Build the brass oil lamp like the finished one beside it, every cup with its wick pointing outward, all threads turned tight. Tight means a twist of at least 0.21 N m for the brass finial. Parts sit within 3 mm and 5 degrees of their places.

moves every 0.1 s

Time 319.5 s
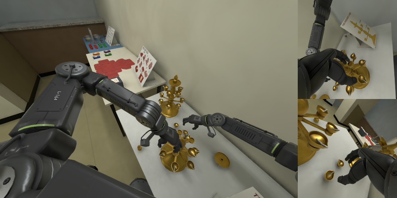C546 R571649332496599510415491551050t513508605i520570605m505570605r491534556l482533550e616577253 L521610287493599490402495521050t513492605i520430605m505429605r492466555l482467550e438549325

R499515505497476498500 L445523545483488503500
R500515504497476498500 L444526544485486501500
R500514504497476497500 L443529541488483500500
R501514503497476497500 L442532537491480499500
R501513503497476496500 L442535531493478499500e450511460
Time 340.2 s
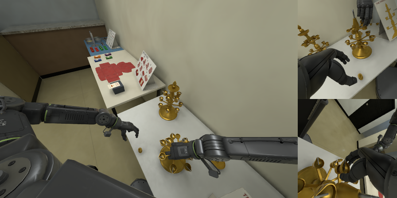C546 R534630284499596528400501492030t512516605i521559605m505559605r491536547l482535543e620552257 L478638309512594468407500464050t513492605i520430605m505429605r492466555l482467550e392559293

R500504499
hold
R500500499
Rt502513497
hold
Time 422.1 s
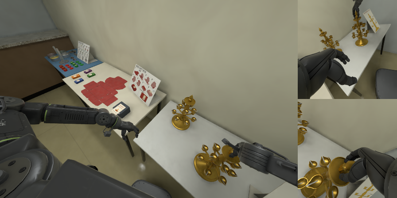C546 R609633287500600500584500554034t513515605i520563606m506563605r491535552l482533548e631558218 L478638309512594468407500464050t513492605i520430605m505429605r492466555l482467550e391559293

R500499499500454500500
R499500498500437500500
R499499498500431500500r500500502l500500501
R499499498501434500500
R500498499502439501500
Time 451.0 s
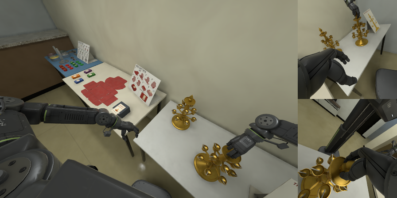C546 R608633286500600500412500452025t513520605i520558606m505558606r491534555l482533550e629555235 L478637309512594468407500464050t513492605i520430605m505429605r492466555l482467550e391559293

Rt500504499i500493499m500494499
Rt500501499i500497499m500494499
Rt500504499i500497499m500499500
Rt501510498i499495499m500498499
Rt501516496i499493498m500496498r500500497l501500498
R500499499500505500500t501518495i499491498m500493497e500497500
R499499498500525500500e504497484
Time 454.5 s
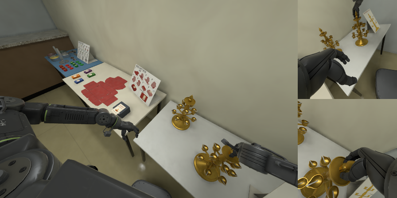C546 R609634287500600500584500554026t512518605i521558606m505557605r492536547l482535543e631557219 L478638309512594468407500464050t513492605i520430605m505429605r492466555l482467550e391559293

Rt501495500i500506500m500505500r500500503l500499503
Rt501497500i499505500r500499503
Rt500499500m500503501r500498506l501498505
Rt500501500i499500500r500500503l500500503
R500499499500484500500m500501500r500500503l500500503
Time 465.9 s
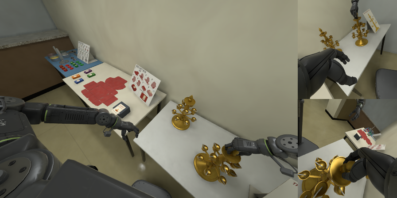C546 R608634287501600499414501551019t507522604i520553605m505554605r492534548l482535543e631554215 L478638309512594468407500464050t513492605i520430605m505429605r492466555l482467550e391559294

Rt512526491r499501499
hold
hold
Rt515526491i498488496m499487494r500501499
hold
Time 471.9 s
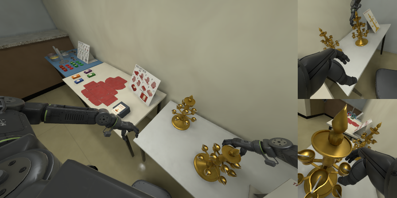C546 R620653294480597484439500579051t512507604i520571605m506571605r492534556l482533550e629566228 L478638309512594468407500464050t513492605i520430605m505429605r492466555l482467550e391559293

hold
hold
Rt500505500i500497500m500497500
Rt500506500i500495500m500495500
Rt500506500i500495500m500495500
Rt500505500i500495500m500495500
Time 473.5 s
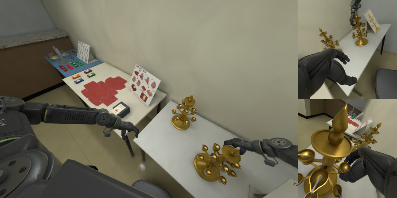C546 R620653294480597484439500579030t513517604i520560605m505560605r492533553l482533548e629566228 L478638309512594468407500464050t513492605i520430605m505429605r492466555l482467550e391559293

Ri500493499r500500498l500500498
Rr500500498
Rt501512498r500500498l500500498
hold
Rr500500498l500500498
R499500499500502500500
R500500499500504500500
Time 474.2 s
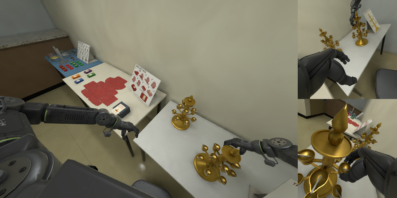C546 R620653294480597484440500580030t513517605i520559605m506559605r492533550l482533545e629566228 L478638309512594468407500464050t513492605i520430605m505429605r492466555l482467550e391559293

R500500498500507500500r500501498l500501498
R500499498500508500500
R500499498500507500500
hold
Rr500501499l500501500
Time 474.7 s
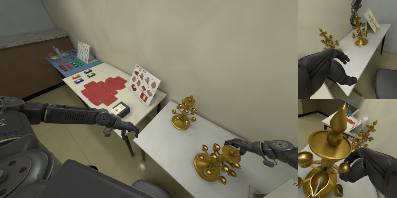C546 R620653294478597486447500585030t513517605i520559605m506559605r492534548l482534543e629565226 L478638309512594468407500464050t513492605i520430605m505429605r492466555l482467550e391559293

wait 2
Rt500509498i499496499m500496499
Rt500503500i500499500m500499500
Rt500499500i500501500m500501500
Rt500499500i500501500m500501500
Rt500498500i500502500m500502500
Rt500498500i500503500m500503500
Rt500494500i500507500m500506500r500500501l500499501
Rt500493500i500509500m500508500l501498504
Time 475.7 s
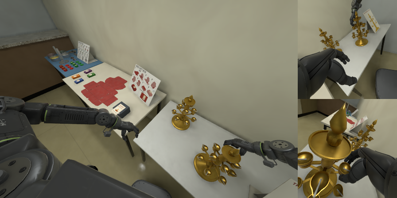C546 R620653294478597486447500585041t512512605i520565606m506565606r492535548l482535544e629565226 L478638309512594468407500464050t513492605i520430605m505429605r492466555l482467550e391559293

Rt500495500r500499505l500499503
Rl501498503
Rl500499503
Rm499501500l500499503
Rr500500502
hold
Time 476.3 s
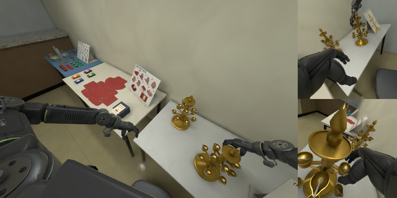C546 R620653294478597486447500585050t512508605i520571606m505571606r492534553l482532549e629565226 L478638309512594468407500464050t513492605i520430605m505429605r492466555l482467550e391559293

R499499500l501500501
R500498500r500500502
R501496500
R504490501
R507484503
R510478505500498500500
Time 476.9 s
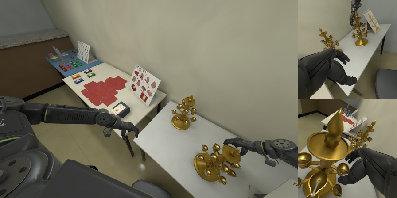C546 R621651295478597486447500585050t512508605i520571606m505571605r492534555l482532550e629565225 L478638309512594468407500464050t513492605i520430605m505429605r492466555l482467550e391559293

R511474506500496500500
R512472507500493500500
R511473507500492500500
R508481505500493500500
R503489502
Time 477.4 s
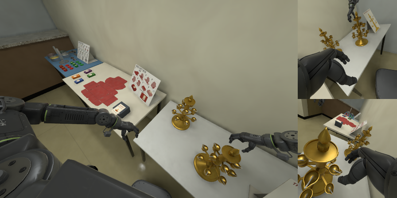C546 R626641298479597485441500580050t512508605i520571606m505571605r492534555l482532550e630562227 L478638309512594468407500464050t513492605i520430605m505429605r492466555l482467550e391559293

hold
hold
hold
hold
B500500495
B500500482
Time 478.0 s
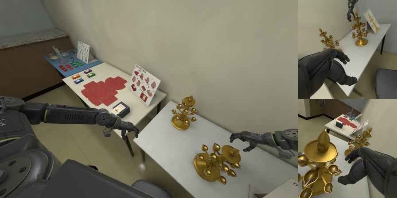C546 R626640298480597484439500579050t512508605i520571606m505571605r492534555l482532550e630562227 L478638309512594468407500464050t513492605i520430605m505429605r492466555l482467550e391559293

R500500499 B500500465
B500500450
B500500439
B500500433
B500500433
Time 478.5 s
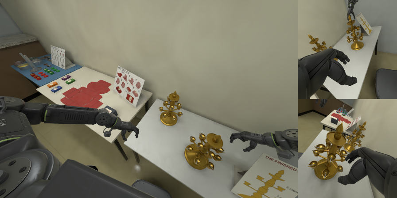C546 R626640298480597484439500579050t512508605i520571606m505571605r492534555l482532550e629562227 L478638309512594468407500464050t513492605i520430605m505429605r492466555l482467550e391559293

B500500440
B500500451
B500500466
B500500483
hold
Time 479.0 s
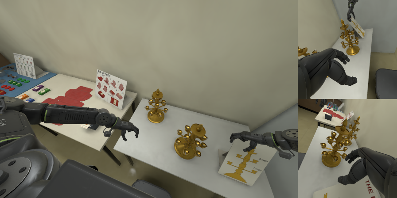C546 R626640298480597484439500579050t512508605i520571606m505571605r492534555l482532550e629562228 L478638309512594468407500464050t513492605i520430605m505429605r492466555l482467550e391559293

hold
hold
hold
hold
L515504504500498500500
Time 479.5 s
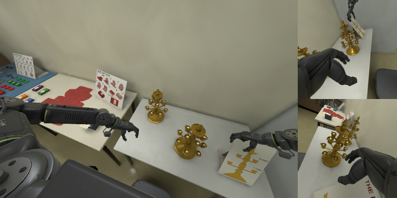C546 R626640298480597484439500579050t512508605i520571606m505571605r492534555l482532550e630562227 L478638309512594468407500464050t513492605i520430605m505429605r492466555l482467550e391559293

L532510510499496500500
L549515518499492500500
L559517522498489500500
L565518524498485500500
L566518523497481500500
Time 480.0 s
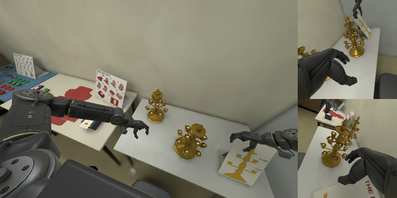C546 R626640298480597484439500579050t512508605i520571606m505571605r492534555l482532550e629562227 L496644316515593467411498454050t513492605i520430605m505429605r492466555l482467550e405565307

L563518520497478500500
L558518517497475499500
L552518513497473498500
L547519509497472497500
L544519505497472497500
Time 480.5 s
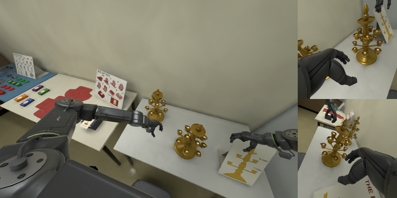C546 R626640298480597484439500579050t512508605i520571606m505571605r492534555l482532550e629562227 L519651322525591468430495429050t513492605i520430605m505429605r492466555l482467550e421583312

L541520502498473497500
L539520499499473496500
L537521496500473496500e536546478
L535522492501473495500e537545474
L534523488502473495500e539543470
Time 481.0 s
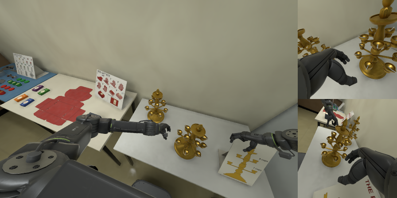C546 R626640298480597484439500579050t512508605i520571606m505571605r492534555l482532550e629562227 L536660323539589477459495409050t513492605i520430605m505429605r492466555l482467550e435602305

L532524484503474495500
L528522482504475496500
L519516485503482497500
hold
hold
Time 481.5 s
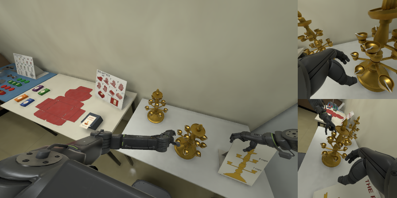C546 R626640298480597484439500579050t512508605i520571606m505571605r492534555l482532550e629562227 L546667318548587493487499401050t513492605i520430605m505429605r492466555l482467550e447615293

L499501499501498500500
hold
hold
hold
L506505500
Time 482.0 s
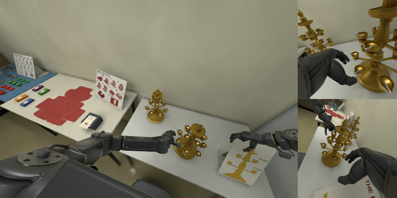C546 R626640298480597484439500579050t512508605i520571606m505571605r492534555l482532550e629562227 L547668318548588494488500401050t513492605i520430605m505429605r492466555l482467550e448615292

L513510501
L518517502
L519520501
L516521500
L512518499
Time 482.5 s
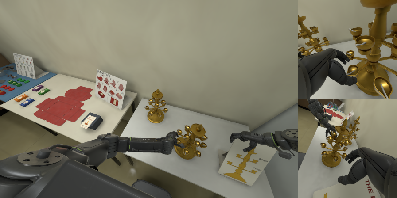C546 R626640298480597484439500579050t512508605i520571606m505571605r492534555l482532550e629562227 L553674318548588494488500401050t513492605i520430605m505429605r492466555l482467550e456617290

L506512499
hold
hold
hold
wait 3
L498499500
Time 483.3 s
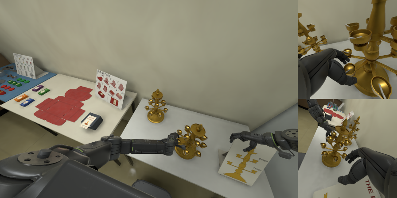C546 R626640298480597484439500579050t512508605i520571606m505571605r492534555l482532550e629562227 L555677318548588494488500401050t513492605i520430605m505429605r492466555l482467550e459618289

hold
hold
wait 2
Lt500496500i500505500m500505500
hold
Lt500496500i500505500m500505500
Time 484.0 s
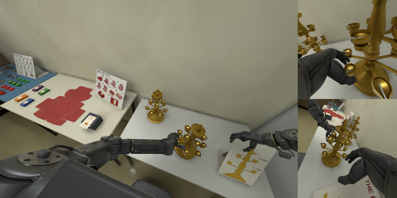C546 R626640298480597484439500579050t512508605i520571606m505571605r492534555l482532550e629562227 L555677318548588494488500401044t513489605i520433605m505432606r492466555l482467550e458618289

Lt500496500i500505500m500505500
Lt500496500i500505500m500505500
Lt499496500i500505500m500505500
Lt499495500i500505500m500506500
Lt499500500i500505500m500506500
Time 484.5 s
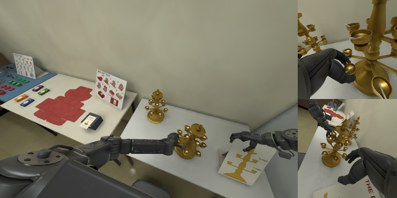C546 R626640298480597484439500579050t512508605i520571606m505571605r492534555l482532550e629562227 L555677318548588494488500401033t513485605i520440606m505440606r492466555l482467550e458618289

Li499500500m500503500
Lt501494499i499502499m500502499
Lt501487498i499503499m500502498r500500498l500500498
Lt501488498
Li500505499m500504498r500500497
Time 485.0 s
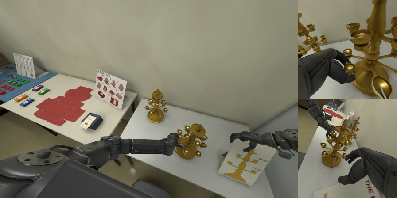C546 R626640298480597484439500579050t512508605i520571606m505571605r492534555l482532550e629562227 L555677318548588494488500401031t513484605i520440605m505441605r492466554l482467548e458618289

Lm500505499l501500498
Lr500500498
Lr500500498l500500498
hold
Lr499500498l500500498
hold
L499499500500503500500r500500498l500499498
L499499500500505500500e498495509
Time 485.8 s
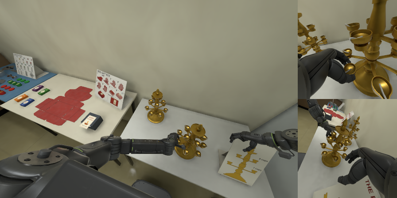C546 R626640298480597484439500579050t512508605i520571606m505571605r492534555l482532550e629562227 L555677318548588494488500401030t513484605i520441605m505441605r492466549l482467544e458618289

L499499500500507500500
L498499500500508500500r500499499l500499499
hold
hold
hold
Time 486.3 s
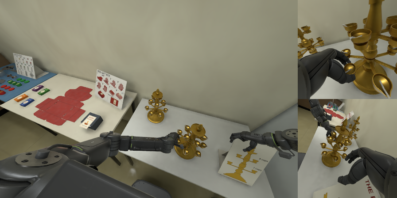C546 R626640298480597484439500579050t512508605i520571606m505571605r492534555l482532550e629562227 L555677318547588490479500402030t513484605i520441605m505441605r492465548l482465543e457616292

hold
Lt500493499i499504499m500503499r500499500
Lt500498500i500501500m500501500
Lt500501500i500499500m500499500r500501500
Lt500501500i500498500m500499500r500501500
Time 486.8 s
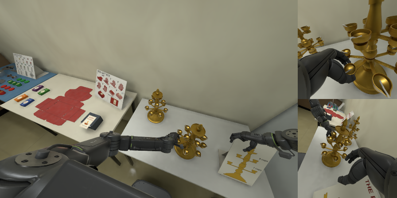C546 R626640298480597484439500579050t512508605i520571606m505571605r492534555l482532550e629562227 L555677318547588490479500402033t512486605i520440605m505440606r492465548l482465543e457616292

Lt500502500i500498500m500498500
Lt500502500i500497500m500497500
Lt500505500i500494500m500493500r500500501l500500501
Lt500506500i500492500m500491500l501502502
Li500493500r500501505l500502504
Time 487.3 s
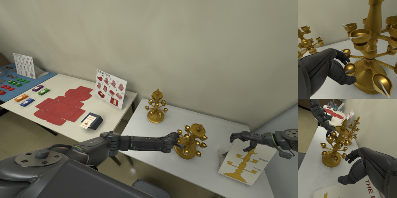C546 R626640298480597484439500579050t512508605i520571606m505571605r492534555l482532550e629562227 L555677318547588490479500402046t512491605i520432605m505432606r492465549l482466544e457616292

Lr500501504l500501503
Ll500500502
Lr500500502l500500501
Ll500500501
Lt500499500r500500502l500500501
Lr500500502l501500503
L498498499
L497497499
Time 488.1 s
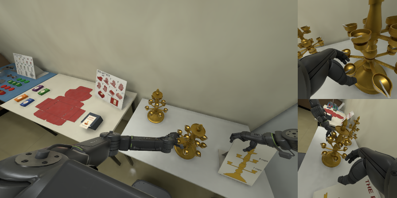C546 R626640298480597484439500579050t512508605i520571606m505571605r492534555l482532550e629562227 L555677318547588490479500402050t512492605i520429605m505430606r492466555l482467550e457616292

L492492500
L488487500
L482481499500499500500
L478477498500497499500
L477474497500494499500
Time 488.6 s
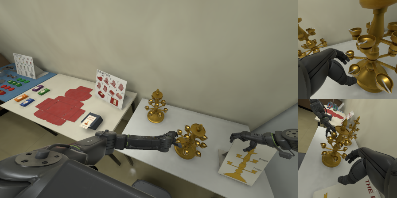C546 R626640298480597484439500579050t512508605i520571606m505571605r492534555l482532550e629562227 L550672318547588491480500402050t512492605i520429605m505430606r492466555l483467550e451615293

L478475496500492500500
L485481497500493500500
L491489498e495498501
Le499498502
hold
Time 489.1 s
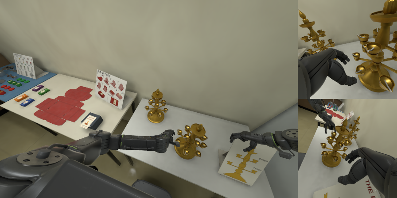C546 R626640298480597484439500579050t512508605i520571606m505571605r492534555l482532550e629562227 L545665318548588494488500401050t512492605i520429605m505430606r492466555l483467550e446614293

hold
hold
L490492493t500506500i499494500m500494500
L481485487t500510500i499490500m500490500
L471477480
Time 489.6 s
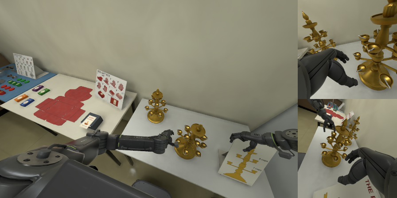C546 R626640298480597484439500579050t512508605i520571606m505571605r492534555l482532550e629562227 L541662315548588494488500401064t512499605i520422605m506423606r492466555l483467550e443614293

L464472476e465493498
L461469474e462490497
L460468473e462488497
L463471475
L469476479
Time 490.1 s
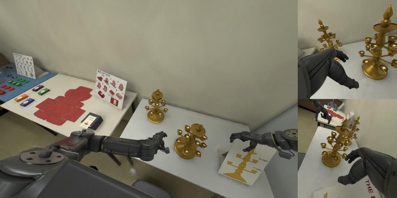C546 R626640298480597484439500579050t512508605i520571606m505571605r492534555l482532550e629562227 L527650306548587495488500401070t512502605i520420605m505420606r492466555l483467550e428611292

L479484486
hold
hold
hold
hold
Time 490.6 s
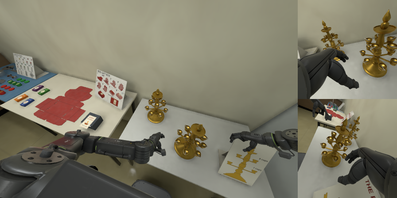C546 R626640298480597484439500579050t512508605i520571606m505571605r492534555l482532550e629562228 L523648303548588494488500401070t512502605i520420605m505420606r492466555l483467550e423609291

hold
hold
hold
hold
hold
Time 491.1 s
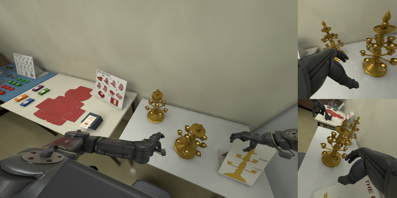C546 R626640298480597484439500579050t512508605i520571606m505571605r492534555l482532550e629562227 L523648303548588494488500401070t512502605i520420605m505420606r492466555l483467550e423609291

done
